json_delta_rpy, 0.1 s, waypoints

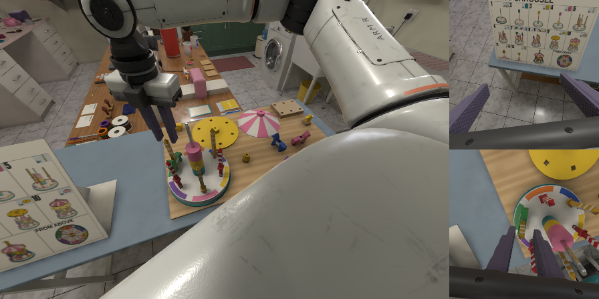R 452 -90 197, 0 1 -100, -74 -67 -1, 31. L 234 420 351, 65 0 -76, 0 -100 0, 128. Base. Head -37 52. Camera 130 -46 497, 49 -38 -78, -61 -80 0

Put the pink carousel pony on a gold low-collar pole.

{"right": {"position": {"x": 3.5, "y": -25.1, "z": 91.1}, "rotation": {"roll": -0.2, "pitch": 0.4, "yaw": 6.7}, "grip": 0.30}, "left": {"position": {"x": -0.7, "y": 0.3, "z": 0.4}, "rotation": {"roll": 0.0, "pitch": 0.2, "yaw": 0.0}}, "head": {"pan": 0.1, "tilt": 0.0}}
